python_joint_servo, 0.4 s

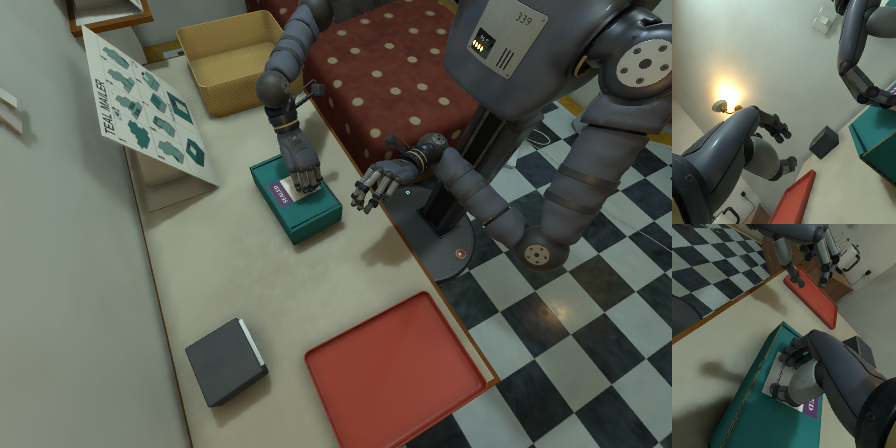R joints 56 38 -67 90 92 -65 -51, 509 -97 887, 0 0 -100, -2 100 0, 36, tips 15 20 124, 21 72 125, 4 71 125, -13 73 122, -27 75 109. L joints 28 26 -82 119 -63 -96 68, 465 79 956, 79 32 -53, -58 10 -81, 29, tips 15 -25 124, 24 -69 126, 6 -69 125, -10 -40 66, -21 -39 60. Torso joints 731. Camera 714 338 1513, -27 -39 -88, -85 52 3
right.servo_j([0.986, 0.661, -1.172, 1.569, 1.601, -1.137, -0.886])
right.gripper.move(0.036)
right.move_thumb(0.015, 0.020, 0.124)
right.move_index(0.021, 0.072, 0.125)
right.move_middle(0.004, 0.071, 0.125)
right.move_ring(-0.013, 0.073, 0.122)
right.move_little(-0.027, 0.075, 0.109)
left.servo_j([0.489, 0.448, -1.439, 2.079, -1.100, -1.684, 1.181])
left.gripper.move(0.029)
left.move_thumb(0.015, -0.025, 0.124)
left.move_index(0.024, -0.069, 0.126)
left.move_middle(0.006, -0.069, 0.125)
left.move_ring(-0.010, -0.040, 0.066)
left.move_little(-0.021, -0.039, 0.060)
torso.move(0.731)

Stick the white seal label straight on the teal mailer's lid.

right.servo_j([1.044, 0.742, -1.153, 1.667, 1.630, -1.163, -0.768])
right.gripper.move(0.039)
right.move_index(0.021, 0.074, 0.125)
right.move_middle(0.004, 0.075, 0.126)
right.move_ring(-0.013, 0.074, 0.122)
right.move_little(-0.027, 0.076, 0.109)
left.servo_j([0.490, 0.447, -1.440, 2.081, -1.102, -1.686, 1.178])
left.move_index(0.024, -0.068, 0.126)
